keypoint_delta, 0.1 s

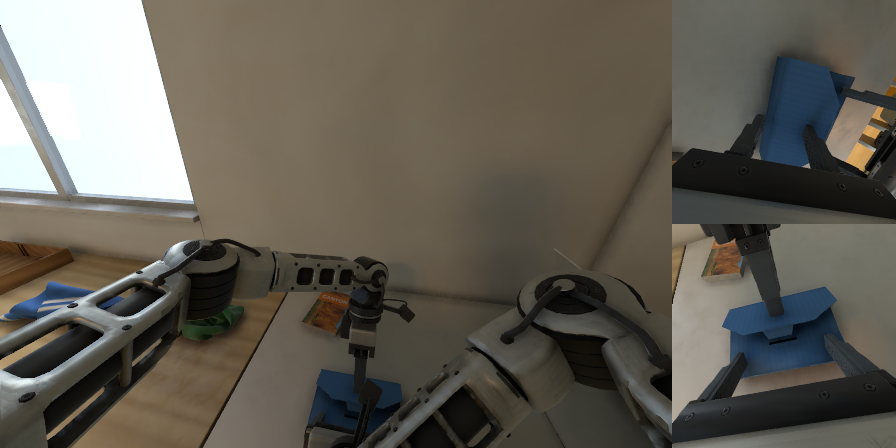R 32 482 223, 13 73 67, 98 0 -18, 108. L 49 477 313, -7 93 -35, -18 -36 -92, 55. Base. Camera 532, 0 41 91, 100 0 0

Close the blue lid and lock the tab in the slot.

R500504501496504498505503496 L499506499502504507501499499 B500500500
